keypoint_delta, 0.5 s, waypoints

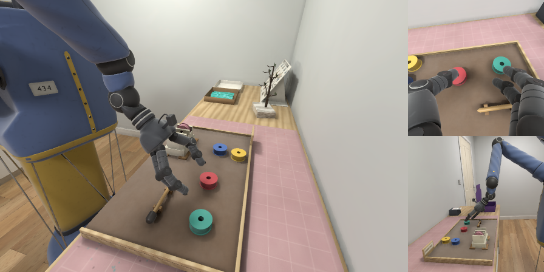R -24 347 413, 68 70 -24, -42 10 -90, 86, tips 0 -50 177, 15 68 178, -15 49 178. Camera 455, 2 49 87, 100 -3 0

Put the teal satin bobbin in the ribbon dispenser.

R509549423508498473518443461t500500500i500500500m500500500
